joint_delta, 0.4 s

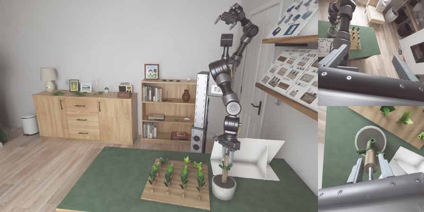R joints -5 107 -58 88 -27 19 38, 199 -749 1033, 0 0 -100, -80 60 0, 36. L joints 154 -6 -38 77 -58 44 159, 30 -176 1772, -32 -74 -59, -93 13 35, 110. Torso joints 931. Base. Camera 248 -1785 1627, -39 87 -29, 91 41 1

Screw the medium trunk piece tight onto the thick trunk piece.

R397525526508589510007500 B500500500
